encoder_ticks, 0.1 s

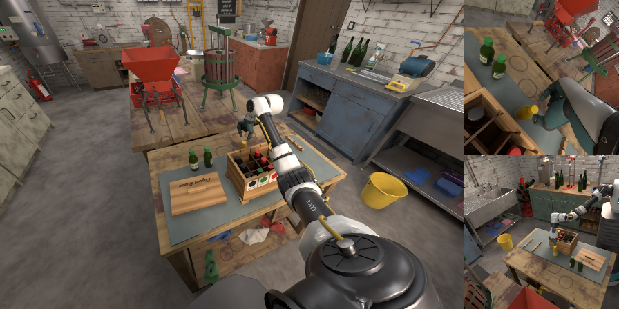R joints 43 37 74 42 -83 -15, 585 -484 182, 0 1 -100, 99 12 0, 19, tips 15 24 125, 15 71 126, 6 43 74, -10 41 63, -21 39 58. Torso joints 355. Base. Head -35 40. Camera 78 -53 663, 60 -43 -67, -57 -82 2
2541,2470,2892,2523,1106,1875,19,15,24,125,15,71,126,6,43,74,-10,41,63,-21,39,58,355,0,0,2048,1655,2508

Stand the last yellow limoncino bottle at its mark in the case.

2561,2460,2852,2497,1125,1862,19,15,24,125,15,71,126,6,43,74,-10,41,65,-21,39,59,355,0,0,2048,1655,2508
